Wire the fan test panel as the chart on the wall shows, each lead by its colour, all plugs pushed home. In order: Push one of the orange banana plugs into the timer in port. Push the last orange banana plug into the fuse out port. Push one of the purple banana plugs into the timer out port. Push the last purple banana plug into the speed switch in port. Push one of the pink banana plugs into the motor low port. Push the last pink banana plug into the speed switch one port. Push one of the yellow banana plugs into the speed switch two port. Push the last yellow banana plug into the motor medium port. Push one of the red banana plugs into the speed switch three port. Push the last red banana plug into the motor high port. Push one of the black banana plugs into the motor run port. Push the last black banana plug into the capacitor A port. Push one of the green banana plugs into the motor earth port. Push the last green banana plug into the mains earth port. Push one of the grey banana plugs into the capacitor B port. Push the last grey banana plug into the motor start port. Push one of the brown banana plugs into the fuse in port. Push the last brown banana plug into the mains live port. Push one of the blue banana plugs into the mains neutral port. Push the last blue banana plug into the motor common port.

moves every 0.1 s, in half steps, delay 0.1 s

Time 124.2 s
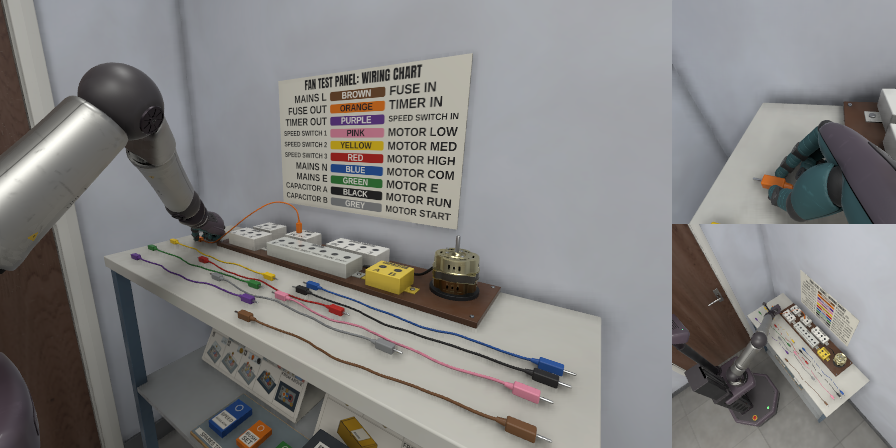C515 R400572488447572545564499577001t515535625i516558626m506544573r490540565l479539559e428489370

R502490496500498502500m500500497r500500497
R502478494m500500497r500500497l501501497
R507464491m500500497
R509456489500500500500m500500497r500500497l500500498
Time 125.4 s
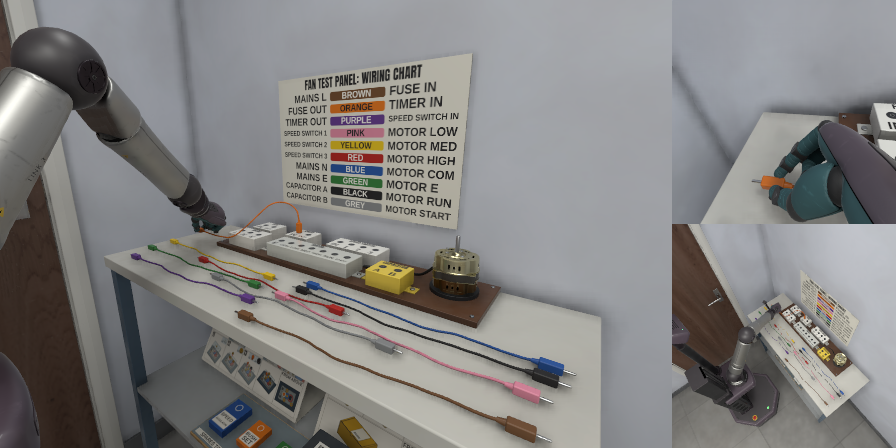C515 R401565487446572544563500577001t515535625i517557626m506545563r490541557l479541551e410479369

R510486495491500485500r500502499
R513482493489500483500
R515478491488500481500
R523472490480498470500e403496508
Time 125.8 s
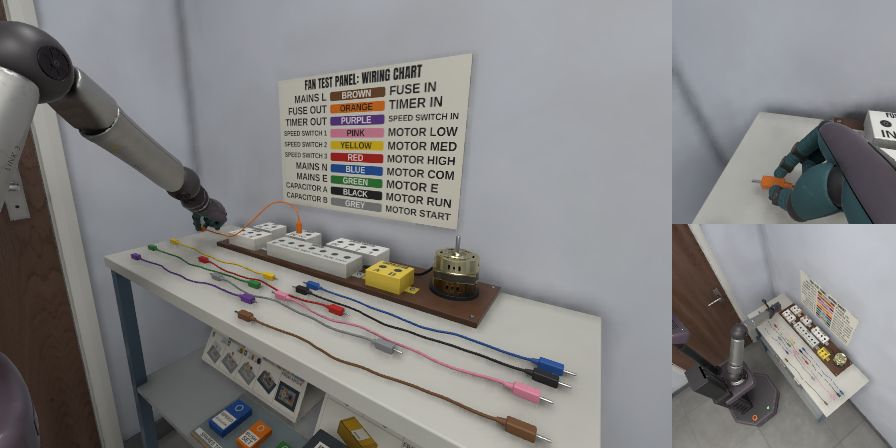C515 R403564486451577541563499577001t515535625i517557626m506545563r490543556l478541551e398477370

R529464488473498460500e395502509
R537456487466498449500
R545452486461500442500
R548450484457500436500
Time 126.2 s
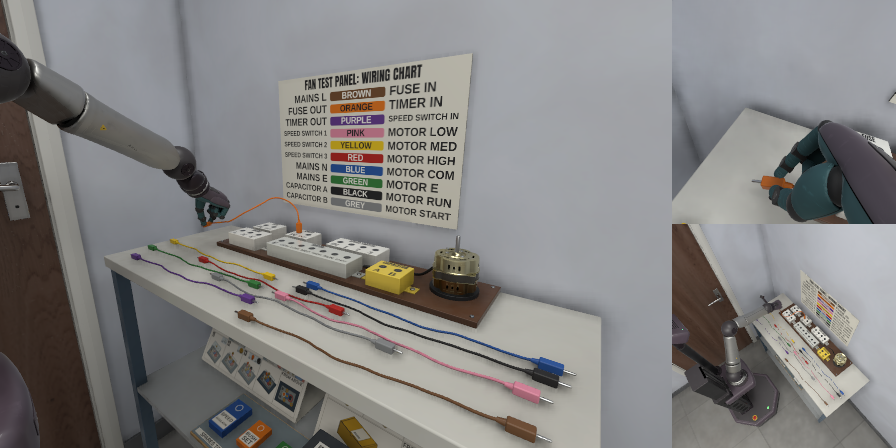C515 R409559484471592526561497579001t515535625i517557626m506545563r490543556l478541551e381477371

R550448484455500434500
R548448484456500432500
R548450484456498432500
R549454486455498434500
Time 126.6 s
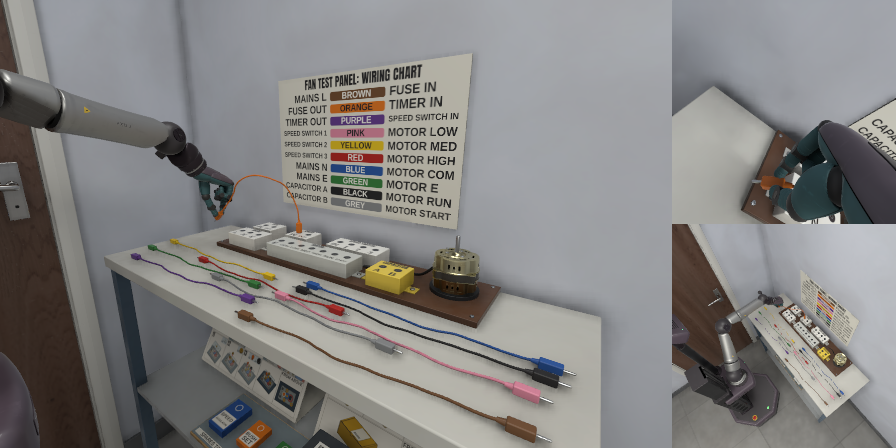C515 R417551481503600505560494580001t515535625i517557626m506545563r490543556l478541551e366483376

R555458489455498434500
R574464502457498436500
R603474521461498442500
R623490538466498451500
